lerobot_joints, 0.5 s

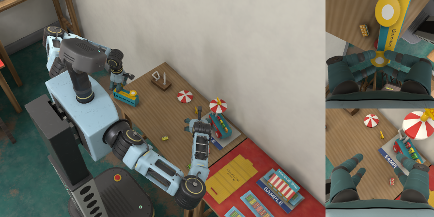R joints 53 79 -71 123 80 -39 81, 461 -202 152, 41 50 -76, 77 -64 0, 70, tips 19 -43 131, 19 43 131, -19 43 131, -19 -43 131. L joints 52 75 -77 130 67 -78 87, 337 262 78, 0 0 -100, -87 -50 0, 14, tips 19 15 107, 19 -15 108, -19 -15 108, -19 15 108. Torso joints 719. Base. Camera -230 -840 1578, 35 46 -81, 78 -63 -2
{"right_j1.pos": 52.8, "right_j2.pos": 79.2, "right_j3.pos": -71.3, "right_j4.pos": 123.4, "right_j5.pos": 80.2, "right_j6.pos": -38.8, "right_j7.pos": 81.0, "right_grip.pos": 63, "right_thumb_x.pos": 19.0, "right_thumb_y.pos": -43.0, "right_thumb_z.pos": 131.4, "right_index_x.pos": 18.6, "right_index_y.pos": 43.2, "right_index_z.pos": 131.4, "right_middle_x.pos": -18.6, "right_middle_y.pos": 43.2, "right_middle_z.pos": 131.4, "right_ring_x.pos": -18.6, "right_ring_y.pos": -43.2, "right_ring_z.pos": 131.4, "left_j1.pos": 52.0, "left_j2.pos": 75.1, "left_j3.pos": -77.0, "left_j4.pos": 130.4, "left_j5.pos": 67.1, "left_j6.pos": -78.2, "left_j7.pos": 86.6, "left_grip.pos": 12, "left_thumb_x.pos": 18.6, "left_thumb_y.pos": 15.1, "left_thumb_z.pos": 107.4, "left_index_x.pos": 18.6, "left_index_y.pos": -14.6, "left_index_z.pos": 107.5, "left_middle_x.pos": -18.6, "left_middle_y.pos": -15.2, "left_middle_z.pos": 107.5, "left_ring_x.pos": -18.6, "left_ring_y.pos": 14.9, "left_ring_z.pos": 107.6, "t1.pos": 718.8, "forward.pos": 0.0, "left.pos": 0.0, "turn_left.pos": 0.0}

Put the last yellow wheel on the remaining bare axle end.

{"right_j1.pos": 52.8, "right_j2.pos": 79.1, "right_j3.pos": -71.3, "right_j4.pos": 123.3, "right_j5.pos": 80.2, "right_j6.pos": -38.8, "right_j7.pos": 81.0, "right_grip.pos": 63, "right_thumb_x.pos": 19.1, "right_thumb_y.pos": -43.0, "right_thumb_z.pos": 131.4, "right_index_x.pos": 18.6, "right_index_y.pos": 43.5, "right_index_z.pos": 131.4, "right_middle_x.pos": -18.6, "right_middle_y.pos": 43.5, "right_middle_z.pos": 131.4, "right_ring_x.pos": -18.6, "right_ring_y.pos": -43.5, "right_ring_z.pos": 131.4, "left_j1.pos": 51.2, "left_j2.pos": 74.2, "left_j3.pos": -77.6, "left_j4.pos": 129.4, "left_j5.pos": 65.9, "left_j6.pos": -77.5, "left_j7.pos": 86.8, "left_grip.pos": 0, "left_thumb_x.pos": 18.6, "left_thumb_y.pos": 12.5, "left_thumb_z.pos": 105.8, "left_index_x.pos": 18.6, "left_index_y.pos": -9.9, "left_index_z.pos": 105.1, "left_middle_x.pos": -18.6, "left_middle_y.pos": -10.5, "left_middle_z.pos": 104.5, "left_ring_x.pos": -18.6, "left_ring_y.pos": 10.2, "left_ring_z.pos": 105.1, "t1.pos": 718.8, "forward.pos": 0.0, "left.pos": 0.0, "turn_left.pos": 0.0}
